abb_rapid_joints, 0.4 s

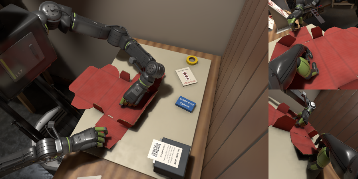R joints 34 44 -52 112 59 -31 -7, 467 -41 29, 28 41 -87, 48 72 50, 28, tips 15 17 107, 16 77 107, 6 43 74, -10 40 66, -21 39 59. L joints 52 37 -49 73 101 -97 -53, 434 187 8, -42 0 -91, 1 100 0, 7, tips 19 -31 103, 18 -63 105, 6 -43 73, -10 -41 65, -21 -39 58. Torso joints 355. Base. Camera 809 -256 895, -34 47 -81, 84 54 -3
T_ROB_R: MoveAbsJ [34.0,43.5,-51.9,112.1,59.0,-30.8,-6.6], vmax, fine, tool0;
T_ROB_R: g_MoveTo 28.2;
T_ROB_R: Set_thumb [15.3,16.9,106.5];
T_ROB_R: Set_index [16.2,76.8,107.5];
T_ROB_R: Set_middle [6.3,43.4,74.5];
T_ROB_R: Set_ring [-10.1,40.4,66.3];
T_ROB_R: Set_little [-21.0,39.2,59.5];
T_ROB_L: MoveAbsJ [52.4,36.7,-49.2,73.2,101.2,-97.4,-52.8], vmax, fine, tool0;
T_ROB_L: g_MoveTo 7.4;
T_ROB_L: Set_thumb [19.2,-30.5,103.4];
T_ROB_L: Set_index [18.3,-62.5,104.5];
T_ROB_L: Set_middle [6.5,-43.3,73.0];
T_ROB_L: Set_ring [-9.8,-40.7,64.6];
T_ROB_L: Set_little [-21.4,-39.4,58.1];
Set_torso [355.1];
Set_base [0.0,0.0,0.0];

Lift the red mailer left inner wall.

T_ROB_R: MoveAbsJ [39.1,40.3,-54.3,110.7,63.7,-33.5,-9.9], vmax, fine, tool0;
T_ROB_R: g_MoveTo 27.7;
T_ROB_R: Set_thumb [16.3,17.3,106.6];
T_ROB_R: Set_index [16.0,76.7,107.3];
T_ROB_R: Set_middle [6.3,43.9,74.3];
T_ROB_R: Set_ring [-10.2,40.4,65.9];
T_ROB_R: Set_little [-20.7,39.2,59.6];
T_ROB_L: MoveAbsJ [51.5,36.5,-49.7,72.7,100.8,-96.9,-53.5], vmax, fine, tool0;
T_ROB_L: g_MoveTo 11.9;
T_ROB_L: Set_thumb [17.1,-27.6,106.4];
T_ROB_L: Set_index [17.2,-66.4,107.5];
T_ROB_L: Set_middle [6.5,-43.4,72.4];
T_ROB_L: Set_ring [-9.8,-40.6,64.7];
T_ROB_L: Set_little [-21.2,-39.4,58.2];
Set_base [0.0,0.1,0.0];
